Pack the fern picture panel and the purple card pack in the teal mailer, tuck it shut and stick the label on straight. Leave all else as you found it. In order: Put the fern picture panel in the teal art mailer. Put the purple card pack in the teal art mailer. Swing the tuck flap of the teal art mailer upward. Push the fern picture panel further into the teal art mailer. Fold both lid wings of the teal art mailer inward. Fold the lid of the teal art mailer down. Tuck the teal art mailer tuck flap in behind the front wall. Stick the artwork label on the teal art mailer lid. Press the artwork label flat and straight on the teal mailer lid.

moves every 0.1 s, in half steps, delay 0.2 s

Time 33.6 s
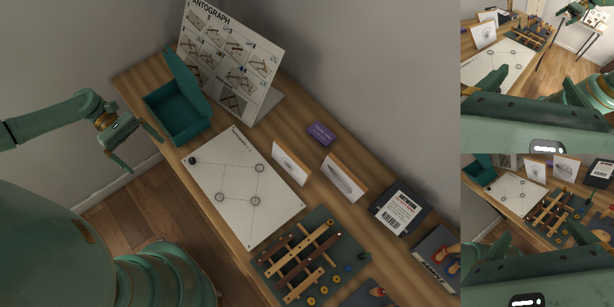C565 R519691239511558581599494491110e456628161 L434690337573536442441492420110e346640323

hold
R499498507500496496500 L502496499507504495500
R497496519498488490500 L506492498518512486500
R494496531496480482500 L512488497533520477500
R492494543495474474500 L518482496548528466500
R488492558494464466500 L522478495560536457500
R486488569493456459500 L522476495566542452500
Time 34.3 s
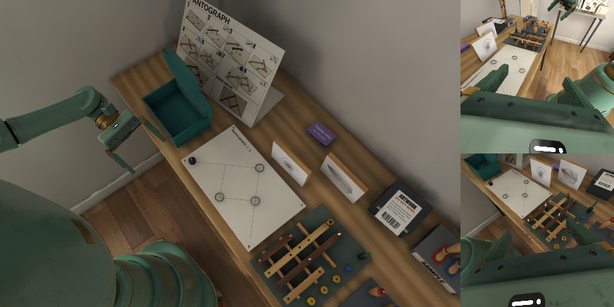C565 R518691245507559580598481505110e458629163 L437687337571538441431522431110e348641322

R486486578493452455500 L522474495570544450500e523506492
R487484584494446450500 L523474497570546450500e525508491
R483478586494444446500 L521478498570548450500e523506497
R482468584498444444500 L522480499571548452500e521504498
R482462584500446445500 L518480501571548452500e518502496
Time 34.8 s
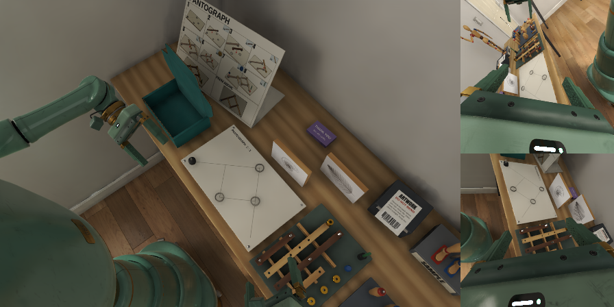C565 R514687267497564577566443549110e467634173 L443681336565545439441581498110e354642321

R479458583503446446500 L518480501571548452500e517502495
R478454579505446446500 L517480504570548454500e517504495
R479452577505446446500 L518478505570550456500e516504497
R478450570504446444500 L517478510571552458500e516502502
R478450564506448443500 L516480513570554461500e517500504
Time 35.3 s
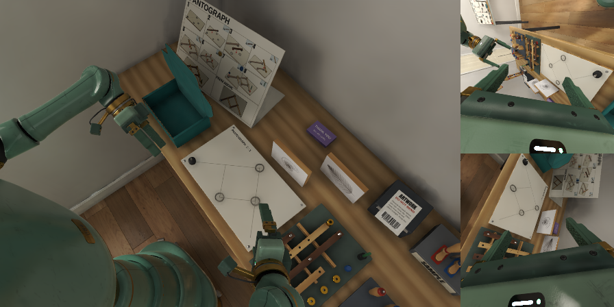C565 R508675290491565575497424565110e477637186 L448675337561558445496571570110e359643320

R476448561508448442500 L516478513570554461500e516500502
R475448559508448442500 L516476513573556462500e513500499
R476448554506450443500 L515476515572556464500e510500502
R476448550506452443500 L514476518573556466500e509498505
R476448545507452440500 L514472522574558470500e508498508
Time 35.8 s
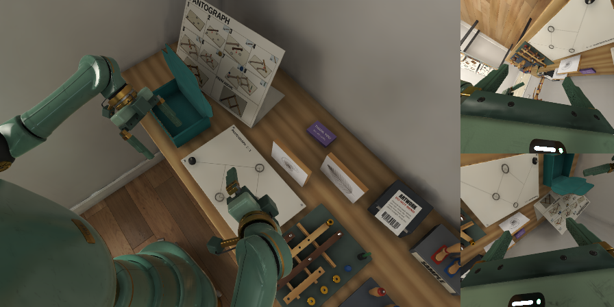C565 R502661307491567574429443543110e486636198 L452669341558570458555504583110e363643321

R476448539506452439500 L515470524574558474500
R476452535506452439500 L513468525575558476500
R477452532506452439500 L513466525575558476500
R479452527504454439500 L514464527574558481500e500494515
R480454524504456439500 L511460530576558484500e502492519
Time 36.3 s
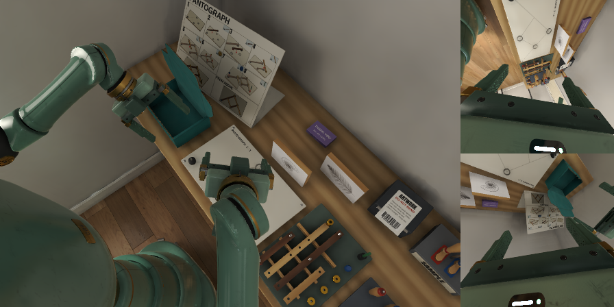C565 R495647318497566575400496499110e494632208 L456660347559578480580444521110e363642325

R483458521504456439500 L509456531578558490500e496490526
R489460514503456442484 L506452530580556494500e495486533
R505464502500456450500 L509450531579554496500e494484535
R526472491497458458482 L513450529577554497488e492482536
R545482483494462470500 L525452522570546500500e505482533
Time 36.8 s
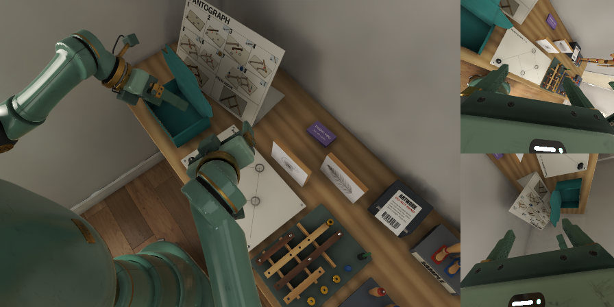C565 R493636322502565576423549460094e503625214 L459648356562578507563455437110e363638333

R555490476492468482492 L542454512560538502492e529484527
R552492475493476490500 L551462502545526502500
R540494481495482493500 L548472494529516502500
R524496490496490495500 L531484495519508503500
R507498497497496499500 L512492497
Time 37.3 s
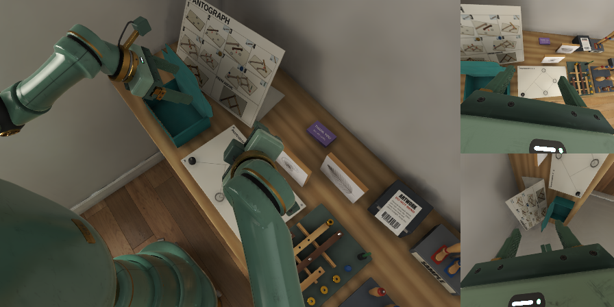C565 R505633317493570571447558438069e513614208 L470637359565571525538497408090e371634339

hold
hold
hold
R500502500 L500504500
R500510500e502510499 L500512500e489496524
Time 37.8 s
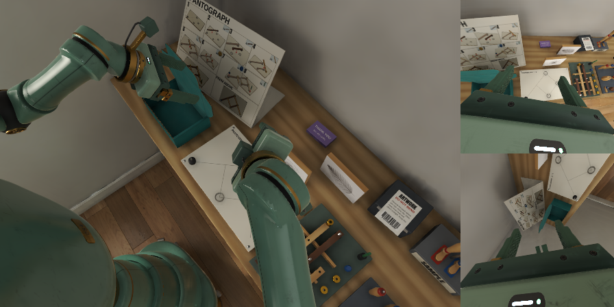C565 R506633317493571570448557436069e513613208 L471636358565571527537500407090e372634339

R499520498e506516498 L498520501e485498541
R498530501e509520496 L498530501e486506539
R500538500e509526496 L500538500e488512533
R502546499e507532495 L500546500e488518532
R499550498e505536496 L499550498e490522526
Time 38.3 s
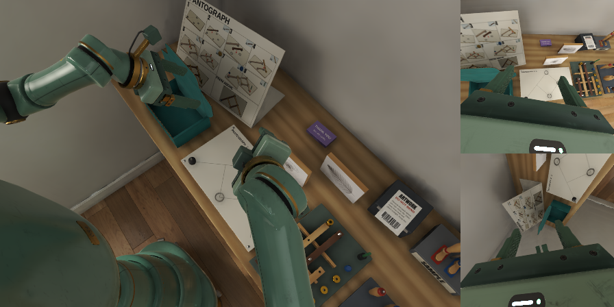C565 R506640317493571570448557436069e515617208 L471643358565571527537500407090e369635348

R499546498e506536498 L498544501e494524520
R498540501e506534499 L498540501e496526517
R498538501e504534500 L499538498e498526516
R500538500e504536500 L500538500498500501500e498528516
R502538499e506536499 L500538500e500528515
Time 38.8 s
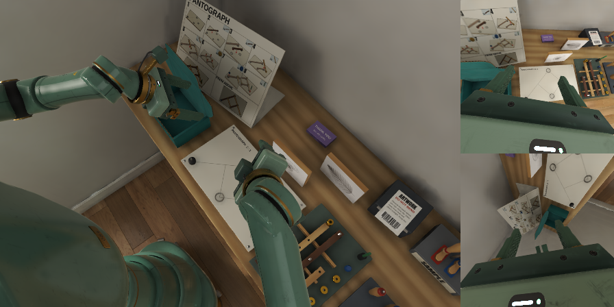C565 R506652317493571570448557436069e516627207 L471656358565571527537500407090e367642353

R499542498e506536498 L500542500e497530514
R499540498e506536499 L499540498e497530512
R500540500e504538500 L497538499e499530513
R498538501e507538501 L499538498e499532513
R498538501e507536501 L500540500e501532513
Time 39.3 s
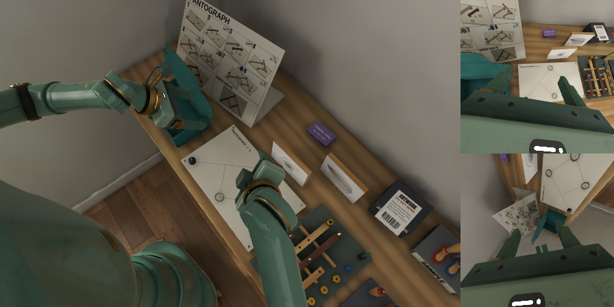C565 R506664317493571570448557437069e517638207 L471667358565571526537500407090e367650357

R500540500e506538499 L498540501e499532513
R499540498e506538499 L500540500e499532513
R499542498e506538499 L500542500e501532513
R500540500e506538499 L500540500e501532513
R500538500e507538501 L499538498e501532513
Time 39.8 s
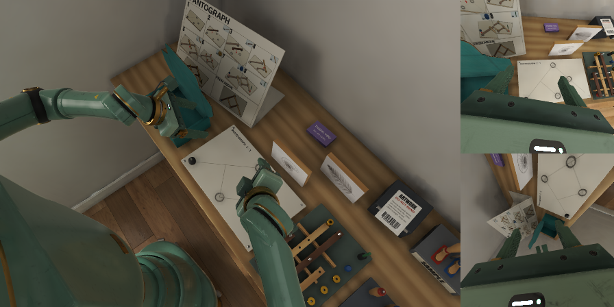C565 R506675317493571570448557437069e519648207 L471679358565571526537500407090e367659360

R500538500e507536501 L500538500e502530514
R499538498e509536500 L500540500e502528514
R499536498e509536500 L498536501e503528516
R500530500e512534502 L497530499e504526518
R500522500e510524502 L499520498e505518517
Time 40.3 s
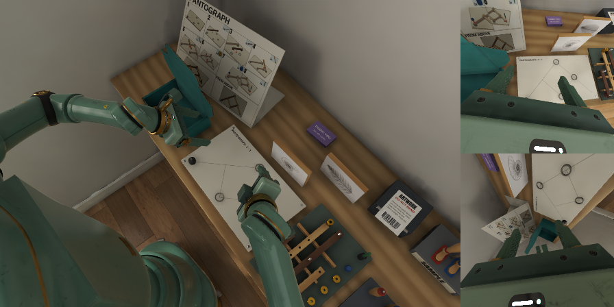C565 R506686317493571570448557437069e521658207 L471689358565571526537500407090e367668364

Re507510501 L500510500e504502514
R497502499 Le501494508
hold
hold
hold
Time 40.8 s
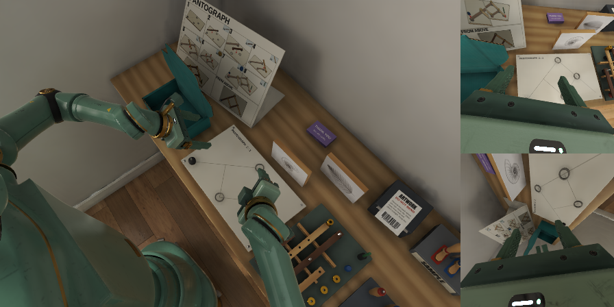C565 R506689317493571570448558437069e523661208 L471692358565571526537500407090e368669368

R500500500
B502499497
B507496491
B512493484
B515490477
L502500499 B519487471
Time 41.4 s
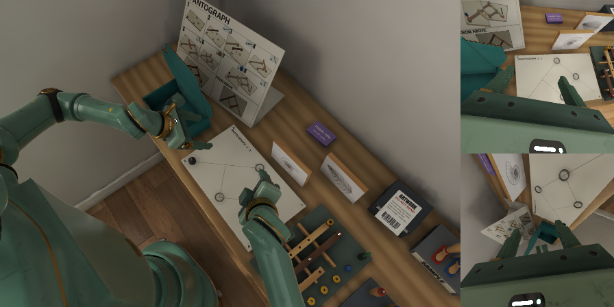C565 R509689315494571570447558438069e525661205 L475692358566571525535500406090e374669369

B523485468
B525484465
B525483463
B525483463
B525484464
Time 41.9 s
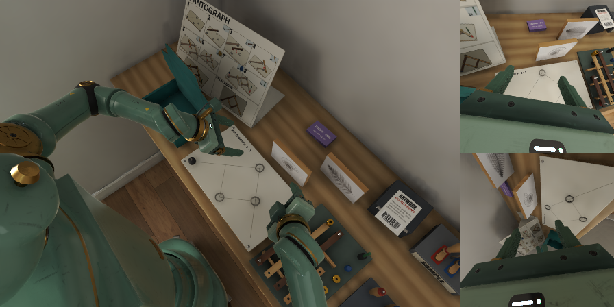C565 R531689304502571570440557444069e533661192 L502692350568571517524500403090e404669374

B523486467
B520488471
B516489476
B512492483
B508495490
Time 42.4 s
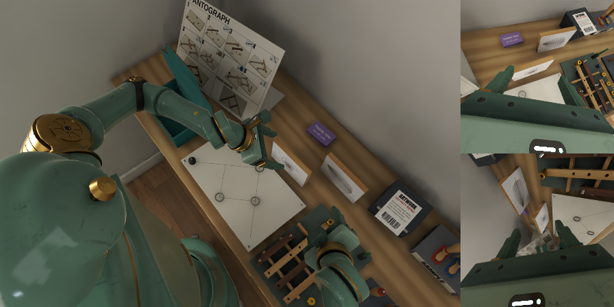C565 R551689290511571570433557452069e539661180 L528693340570571508512500401090e433669375

hold
hold
hold
hold
hold
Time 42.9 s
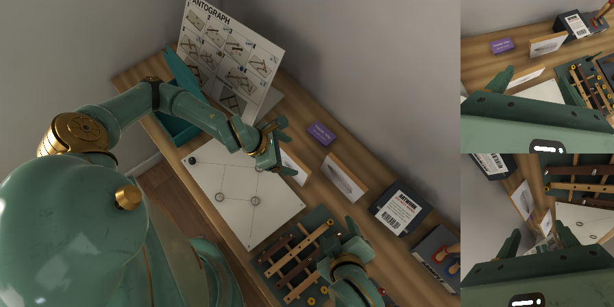C565 R555689287513571569432557454069e540661178 L533692337570571506509500400090e437669375

hold
hold
R502496519498498501500 L506508515500492500500
R505496541497498503500 L516520532499484503506
R510496563494496507500 L525532548497478503500
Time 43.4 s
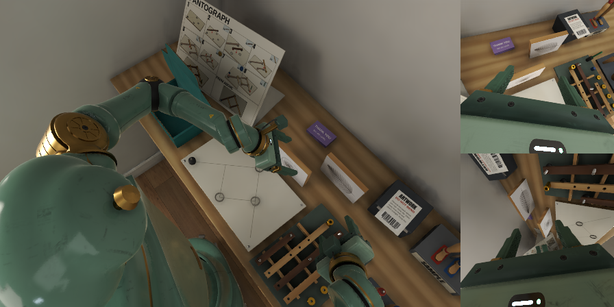C565 R555689287513571569432557454069e541662180 L534693337570571507510500400090e437669375

R516498578494496507500 L530538559497472503504
R526506580496496506500 L532542563500468504500
R535518574495496504500 L532542563500466504504
R542530562 L532542564500466504500
R546538552 L532542564500468504504
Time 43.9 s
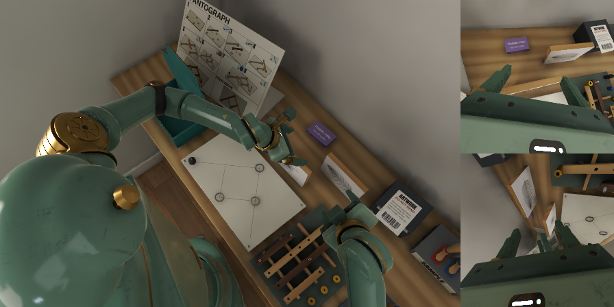C565 R560690307505575566431551448069e545662202 L542703352564574522534499406104e442672371

R548540545500502500500 L531540561497468503500
R548540540 L528536560497470503500
R540534533 L522530550499476503500
R529526522 L517522534501482502500
R516514511 L507510517501490502500
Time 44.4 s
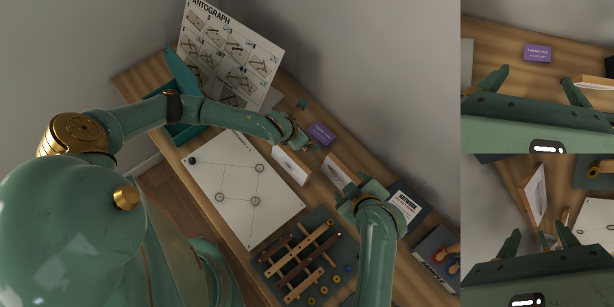C565 R573700320504576565431549447069e543663218 L550714369551577537560498420108e452673366

R507504501
L500498500
hold
R499502503500500500493
R499516513
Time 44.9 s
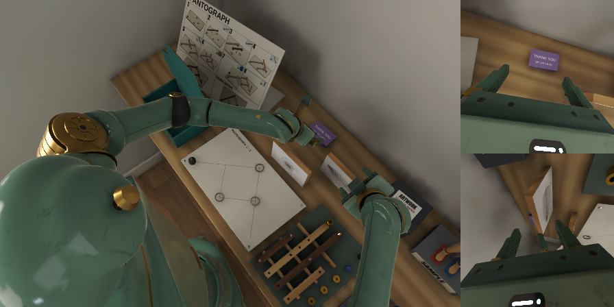C565 R576703323505575565431550448069e543664221 L552716372548578540565499424108e454673364

R500530526500500500491
R500540535
R501544537500500500494
R500538530
R500528524
